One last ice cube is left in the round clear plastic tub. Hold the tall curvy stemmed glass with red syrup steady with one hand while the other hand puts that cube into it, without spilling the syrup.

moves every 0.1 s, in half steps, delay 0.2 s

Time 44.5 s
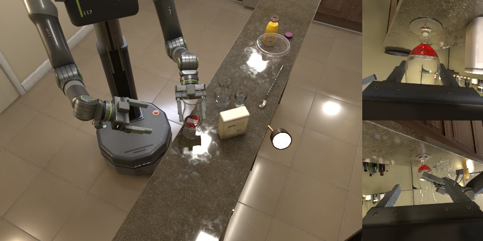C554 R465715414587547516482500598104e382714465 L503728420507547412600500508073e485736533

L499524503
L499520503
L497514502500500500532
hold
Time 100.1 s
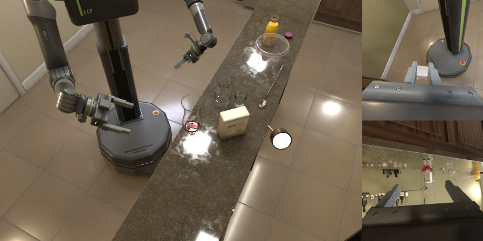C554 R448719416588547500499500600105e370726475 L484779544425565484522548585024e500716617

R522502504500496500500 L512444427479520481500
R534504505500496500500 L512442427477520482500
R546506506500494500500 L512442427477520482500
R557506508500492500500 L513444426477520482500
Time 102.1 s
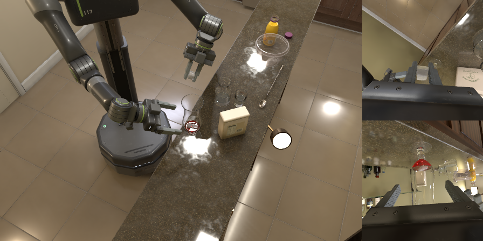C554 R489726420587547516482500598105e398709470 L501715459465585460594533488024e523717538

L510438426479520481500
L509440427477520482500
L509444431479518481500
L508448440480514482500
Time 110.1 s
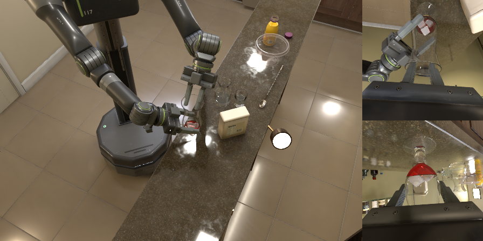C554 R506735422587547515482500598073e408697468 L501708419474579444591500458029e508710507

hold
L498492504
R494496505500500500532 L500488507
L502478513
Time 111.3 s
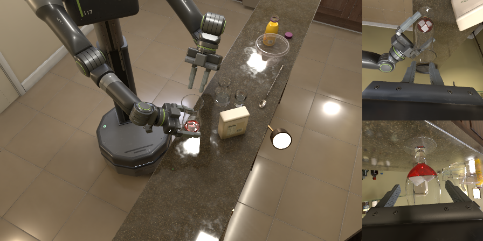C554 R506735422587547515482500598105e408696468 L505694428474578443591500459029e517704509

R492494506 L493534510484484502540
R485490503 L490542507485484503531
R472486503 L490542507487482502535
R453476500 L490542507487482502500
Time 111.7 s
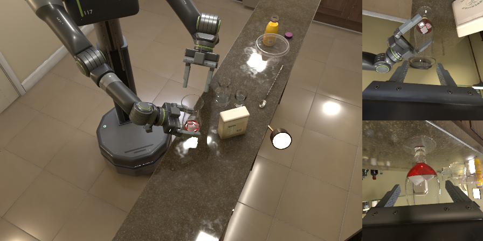C554 R506734422587547515482500598105e408697468 L505699431480571433595498470072e517711517

R435464495 L489540508485482503511
R421458490 L490540510484482502500
R415458488 L491540509486482501500
R409462484 L493542507487482502500
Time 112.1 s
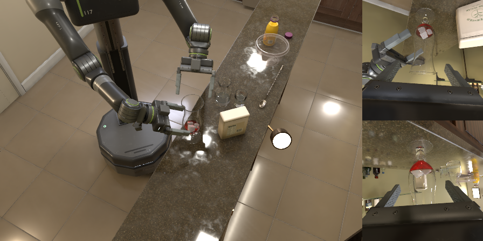C554 R495729421587547515483501598105e402706470 L503709432489563423599498484105e510723527

R410468481 L493542507485482503500
R417472484 L491538509486484501500
R428476486 L491534509488484501500
R449482490 L493530507490486503500
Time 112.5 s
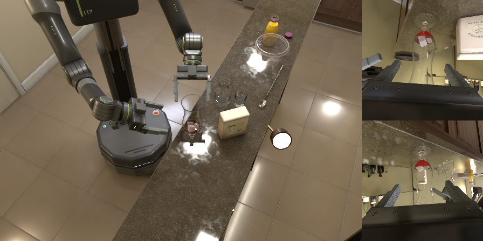C554 R475721417587547515483501599105e391713469 L502718434499554416600498498105e498733536

R468488496 L495524506491490501500
R484494499 L498516504493494500500
L498510504496496501500
hold
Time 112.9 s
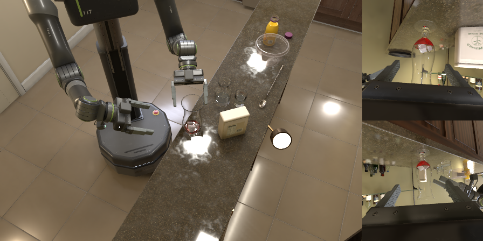C554 R465718415587547515483500598105e383715467 L501725435506548413600500507105e487738543

hold
hold
L499502491
L500510480
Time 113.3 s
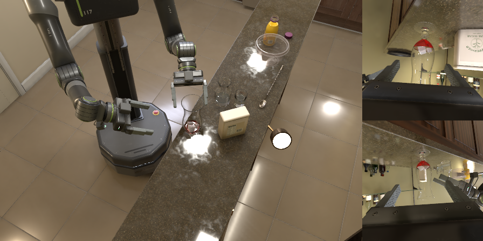C554 R466718414587547515482500598105e383715467 L501726435507547412600500508105e484739545

L501518467
L503522456
L502524452
L502524454
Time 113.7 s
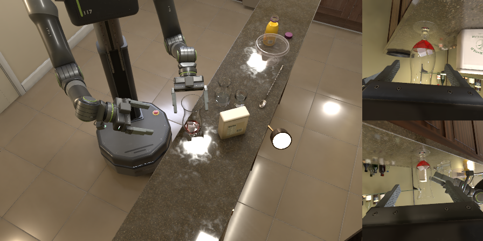C554 R466718415587547515482500598105e383715467 L502729429507547412600500508105e484739542

L501518464
L501510477
L499504491
hold
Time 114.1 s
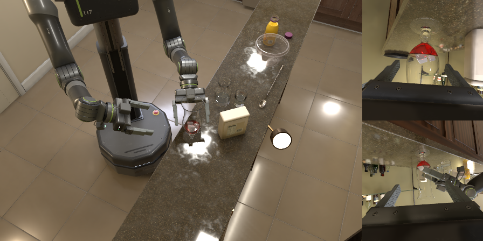C554 R466718414587547515482500598105e383715467 L503734419507547412600500508105e483736534

hold
L498498501500500500496
L498498501
hold
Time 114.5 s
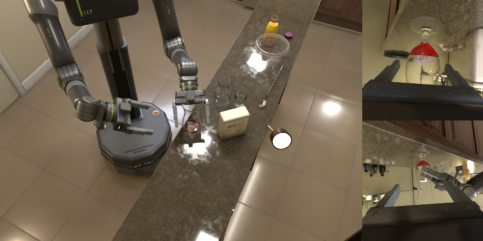C554 R466718415587547515482500598105e383715467 L503735419507547412600500508105e483736534

L498498504500500500496
hold
L498498501499500498496
L498498501
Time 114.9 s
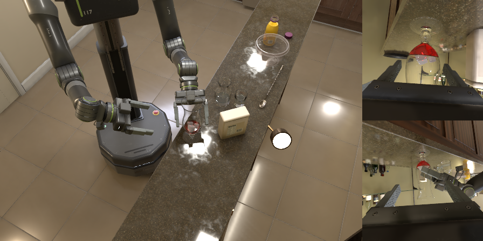C554 R466718414587547515482500598105e383715467 L503735419507547412600500508097e483736534

L497498502500500500496
hold
L498498501500500500496
hold
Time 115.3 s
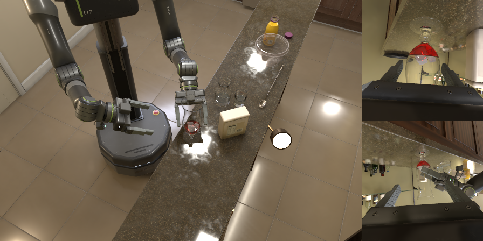C554 R466718414587547515482500598105e383715467 L503735419507547412600500508089e483737534

L500498503500500500496
hold
L497498502500500500496
hold
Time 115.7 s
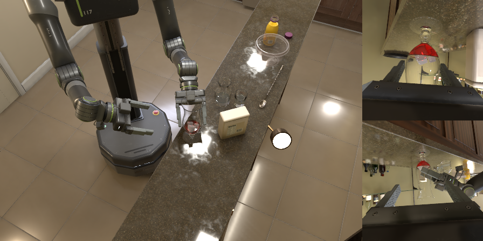C554 R466718414587547515482500598105e383715467 L503735419507547412600500508081e483736534

L498498501500500500496
hold
L498498501500500500496
hold
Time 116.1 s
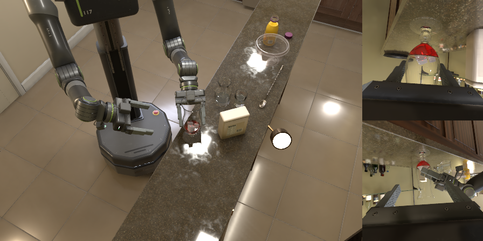C554 R466718414587547515482500598105e383715467 L503735419507547412600500508073e483736534

hold
hold
hold
hold
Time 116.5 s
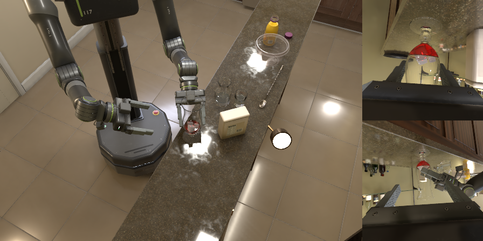C554 R466718414587547515482500598105e383715467 L503735419507547412600500508073e483736534

hold
L501498502
hold
hold
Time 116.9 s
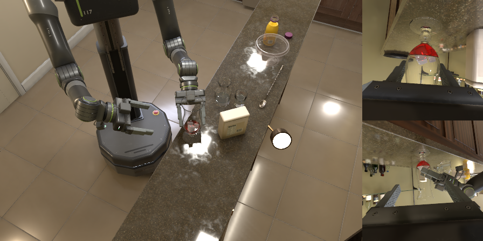C554 R466718414587547515482500598105e383715467 L503735419507547412600500508073e483736534

hold
L498488501
L500476503
L503454508499496498500
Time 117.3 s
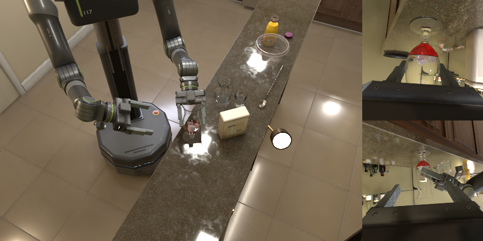C554 R466718414587547515482500598105e383715467 L503735419507547412600500508073e483736534

L506436515499494498500
L512418523499490498500
L521408532500484500500
L528406539498480501500
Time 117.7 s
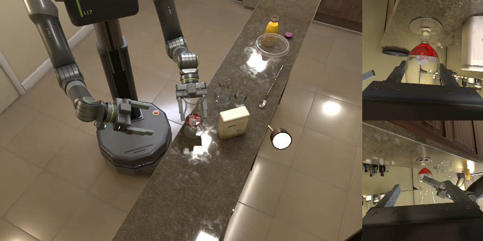C554 R466718414587547515482500598105e383715467 L505722422512547413599499513073e487735531

L535406544497478500500
L537408547499476498500
L539410551500474500500
L542412554500474500500
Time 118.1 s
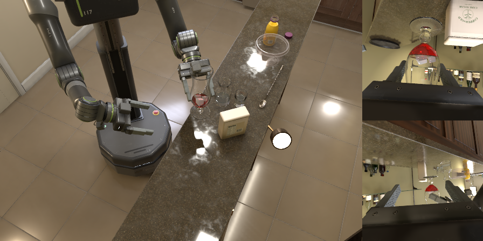C554 R466718414587547515482500598105e383715467 L512704430524547415596500527073e493731528

L546414556499474498500
L548418559499472498500
L550422562500472500500
L557432568500472500500
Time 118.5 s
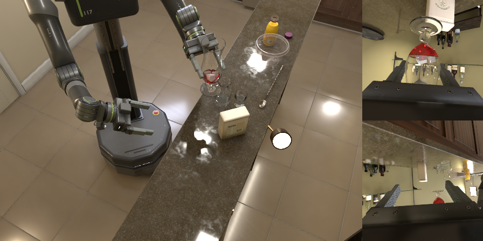C554 R466718414587547515482500598105e383715467 L522686441540547421589500546073e507723523

L562446576499470498500
L564470582499474498500
L566496583500478500500
L560526580502484499500
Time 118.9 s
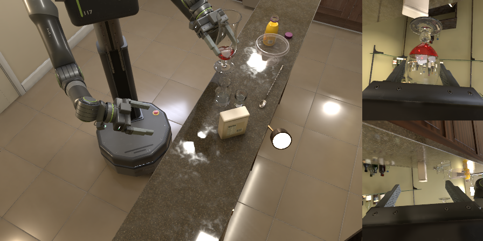C554 R466718414587547515482500598105e383715467 L535673457556547432577500564073e525709526

L551548574
L541564567
L532572561500502500500
L526578556500506500500
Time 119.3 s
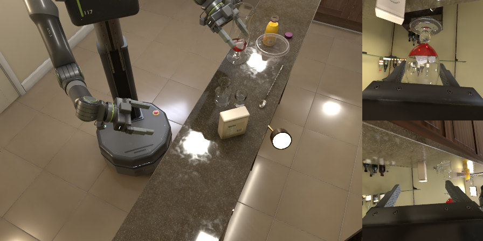C554 R466718415587547515482500598105e383715467 L548681473563547438571499571073e542697556

L520584552500510500500
L518586551500512500500
L515586551500512500500
L512584551502512499500
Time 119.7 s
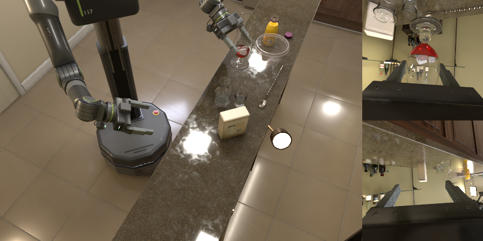C554 R466718415587547515482500598105e382715467 L554700485559547434575500566073e545682588

L510580547502514499500
L507568540500512500500
L505554534500510500500
L502536523500508500500
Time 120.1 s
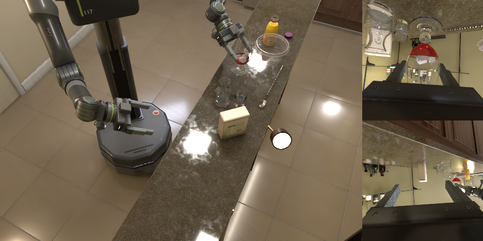C554 R466718415587547515482500598105e383715466 L557719495552547428581499558073e540677604

L499520516
L497506510500502500500
hold
hold
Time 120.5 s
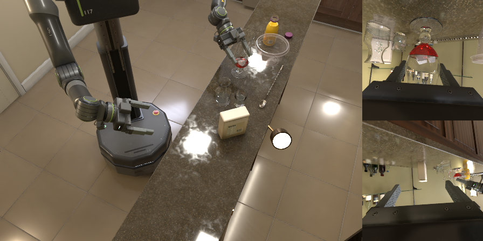C554 R466718415587547515482500598105e383715466 L558727499548547426584500555073e536679610

hold
hold
L496494501
hold
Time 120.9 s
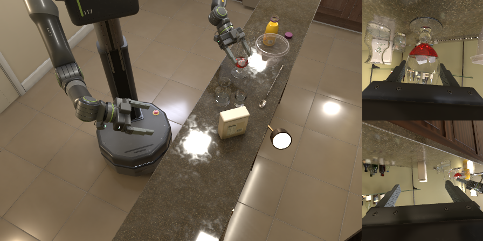C554 R466718414587547515482500598105e383715466 L558727499548547426584500554073e536679610

L497494502
hold
hold
hold
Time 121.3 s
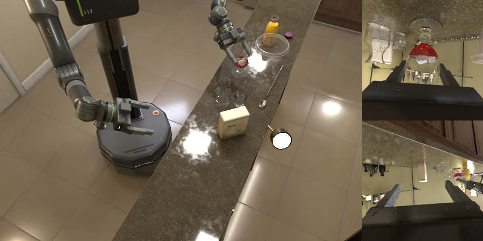C554 R466718414587547515482500598105e383715466 L558727499548547426584500554073e536679610

L495506504
L495518504
L495522504
L498524504
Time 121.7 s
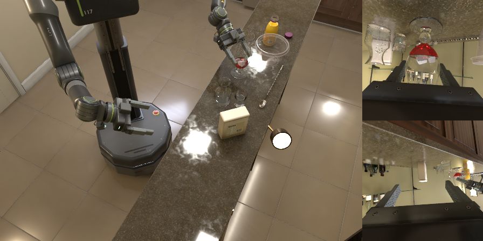C554 R466718414587547515482500598105e383715466 L558729499548547426584500554073e535680610

L497520502
L497512502500500500532
L497504502
hold
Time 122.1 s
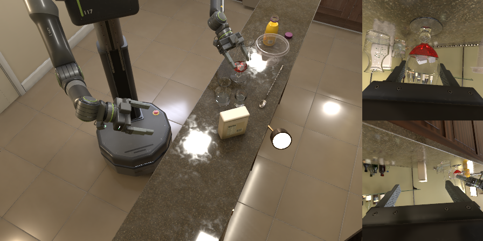C554 R466718415587547515482500598105e383715466 L558734499548547426584500554073e530690612

hold
hold
hold
hold
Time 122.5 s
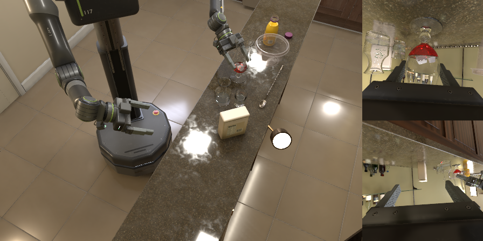C554 R466718415587547515482500598105e383715466 L558735499548547426584500554073e529691612

hold
hold
hold
hold
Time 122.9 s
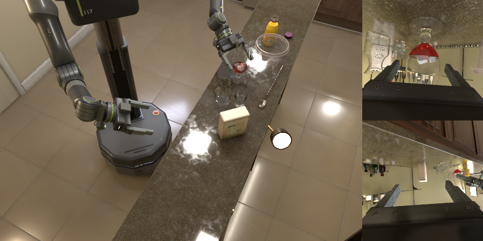C554 R466718415587547515482500598105e383715466 L558734499548547426584500554105e530691612

hold
hold
hold
L498498504
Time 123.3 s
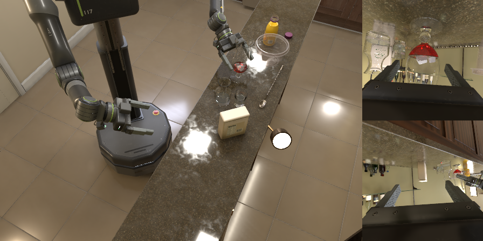C554 R466718415587547515482500598105e383715466 L558735499548547426584500554105e530691612

hold
hold
hold
L493492510
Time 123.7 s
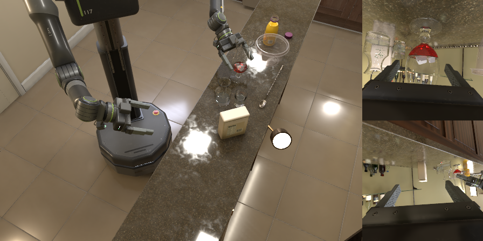C554 R466718415587547515482500598105e383715466 L558735500548547426584500554105e530691612

L485486521
L474476539
L466466555
L458464568
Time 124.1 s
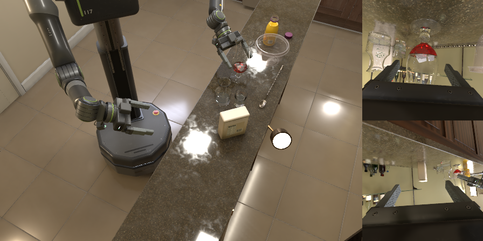C554 R466718414587547515482500598105e383715466 L556733503548547426584500554105e530687613

L452468574
L450480571
L457490563
L470496547
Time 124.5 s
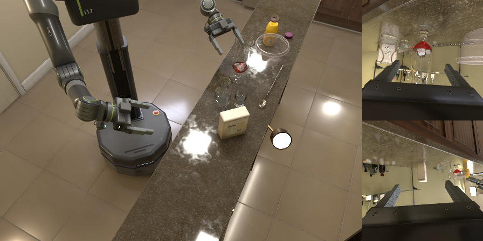C554 R466718415587547515482500598105e383715466 L547726517548547426584500554105e536660615

L482498530
L492498516
hold
hold
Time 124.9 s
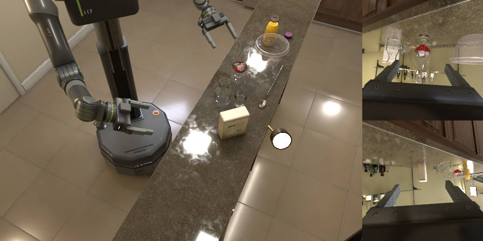C554 R466718415587547515482500598105e383715466 L541726526548547426584500554105e536651616

hold
hold
hold
hold
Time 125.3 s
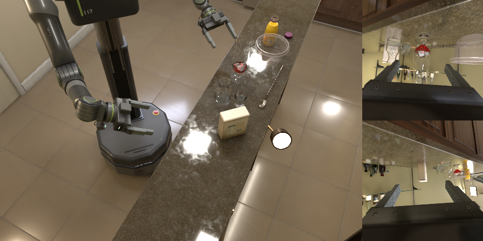C554 R466718414587547515482500598105e383715466 L541726526548547426584500554105e536650616

hold
hold
hold
hold
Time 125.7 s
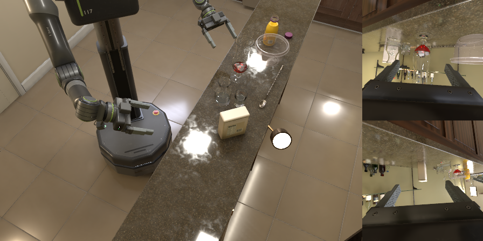C554 R466718415587547515482500598105e383715466 L541726526548547426584500554105e536650616

hold
hold
hold
hold
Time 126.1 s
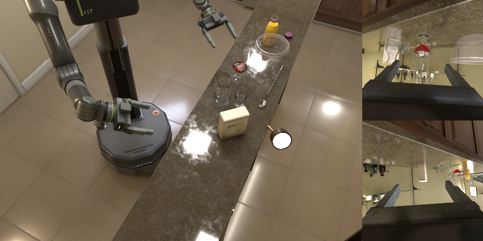C554 R466718415587547515482500598105e383715466 L541726526548547426584500554105e536650616

hold
hold
hold
hold
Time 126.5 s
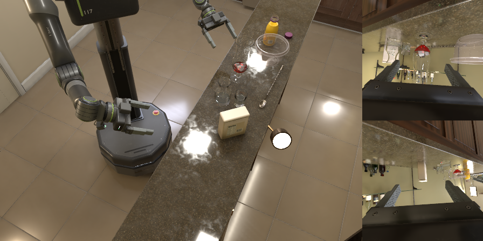C554 R466718415587547515482500598105e383715466 L541726526548547426584500554105e536650616

done
